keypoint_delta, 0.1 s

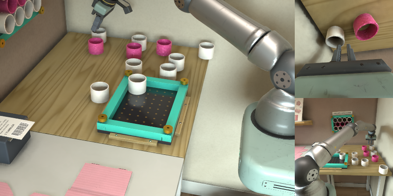R -185 675 1513, -40 91 13, -32 -1 -95, 16. Camera 747, 1 55 83, 100 -3 0

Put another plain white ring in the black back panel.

R501508499
